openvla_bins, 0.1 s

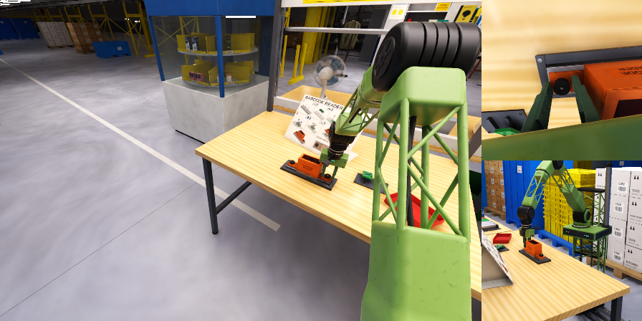R 420 82 977, 0 82 58, -88 -28 39, 35. Base. Camera 666, 0 -82 -58

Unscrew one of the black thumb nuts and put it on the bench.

128 128 128 128 129 128 86 128 128 128
